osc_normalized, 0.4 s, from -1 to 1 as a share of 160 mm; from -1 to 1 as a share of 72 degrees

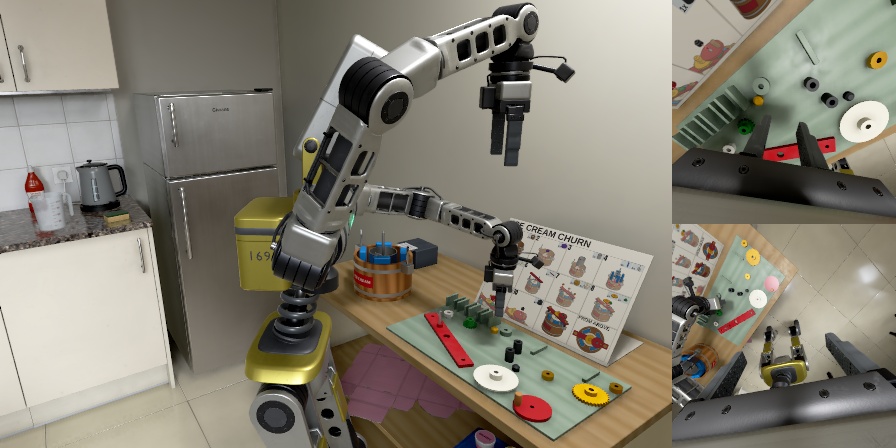R 391 -100 576, 0 0 -100, 0 -100 0, 110. L 482 215 111, -1 0 -100, -18 -98 0, 36. Base. Camera 204 -955 712, -13 95 -30, 99 12 -2

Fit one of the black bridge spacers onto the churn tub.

[0.000, 0.000, 0.000, 0.000, 0.000, 0.000, -1.00, 0.238, -0.248, -0.192, 0.000, -0.007, -0.092, 0.34, 0.000, 0.000, 0.000]
